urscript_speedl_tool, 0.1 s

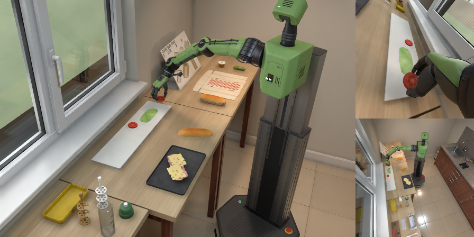R -82 1201 2068, -1 100 -1, -80 -1 -59, 49, tips 15 12 125, 24 76 126, 7 76 125, -10 40 63. Base. Camera 1281, 1 55 84, 100 -2 0

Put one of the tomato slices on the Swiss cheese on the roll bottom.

speedl(in_tool([0.040, 0.063, -0.002, 0.03, 0.06, -0.02]), a=5)
rq_move(165)
set_thumb([0.000, 0.000, 0.000])
set_index([0.000, 0.000, 0.000])
set_middle([0.000, 0.000, 0.000])
set_ring([0.000, 0.000, 0.000])
set_base([0.000, 0.000, 0.00])
